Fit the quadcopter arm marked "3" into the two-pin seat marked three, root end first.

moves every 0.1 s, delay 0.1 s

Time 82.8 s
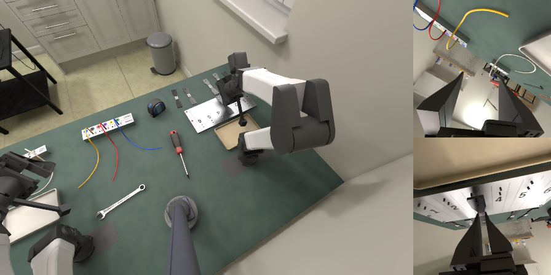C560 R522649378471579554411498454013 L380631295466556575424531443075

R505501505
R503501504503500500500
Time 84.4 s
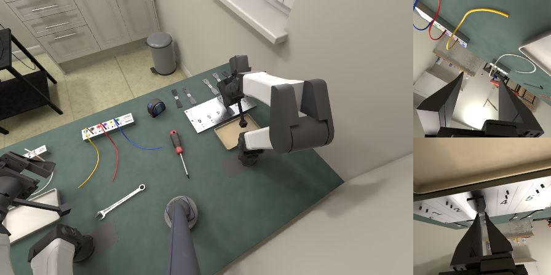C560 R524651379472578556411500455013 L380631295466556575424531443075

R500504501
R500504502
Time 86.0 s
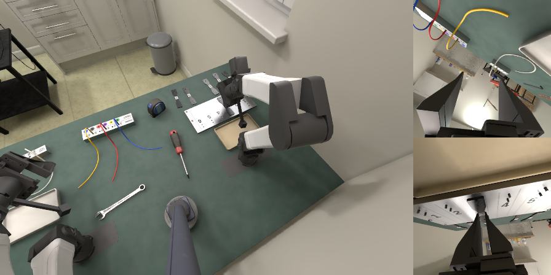C560 R524652379472578556411500455013 L380631295466556575424531443075

hold
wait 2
R501508497499500500513
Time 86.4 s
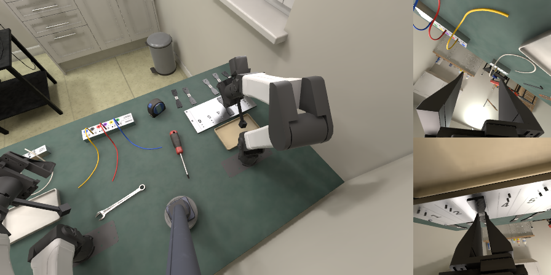C560 R524652379472578556411500455013 L380631295466556575424531443075

hold
hold
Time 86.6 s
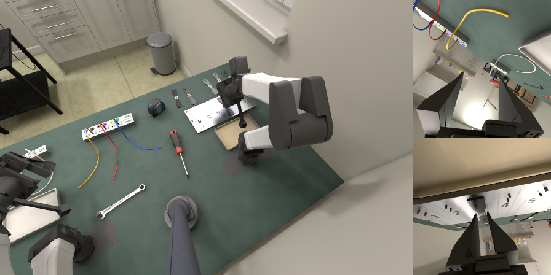C560 R524652379472578556411500455026 L380631295466556575424531443075

hold
R500497499501500500524
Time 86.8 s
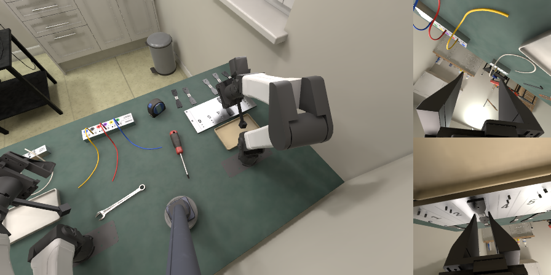C560 R524653379472578556411500455026 L380631295466556575424531443075

R500481501
R500464499501500501528
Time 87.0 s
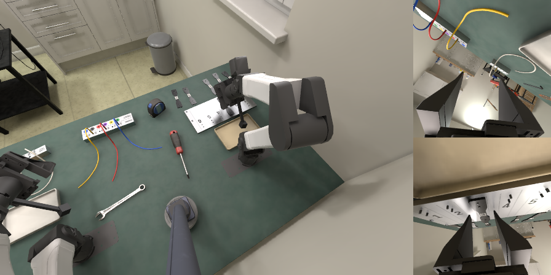C560 R524652379472578556411501455050 L380631295466556575424531443075

R501449498
R501447496
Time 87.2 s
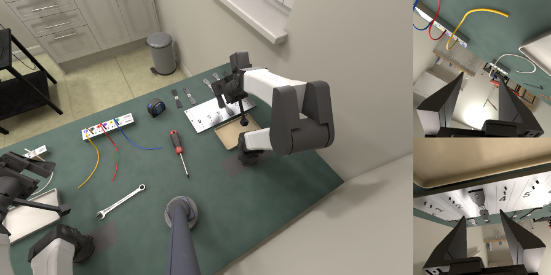C560 R524645378472578556411501455075 L380631295466556575424531443075

R501454494
R501465493
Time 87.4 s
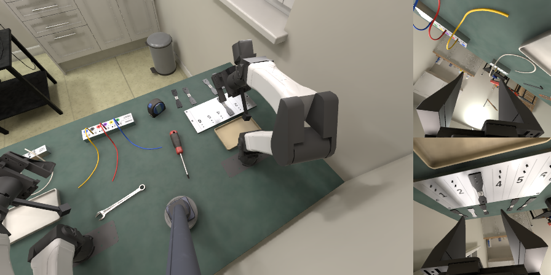C560 R525636378472577557411501455075 L380631295466556575424531443075

R501476494
R500485495
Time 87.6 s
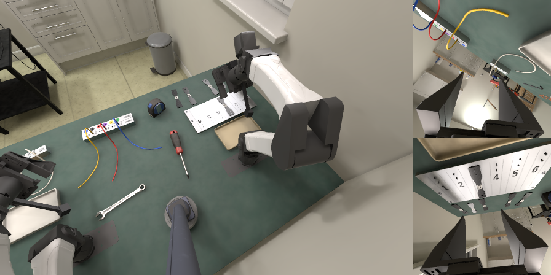C560 R525630376472577557411501455075 L380631295466556575424531443075

hold
R500493499
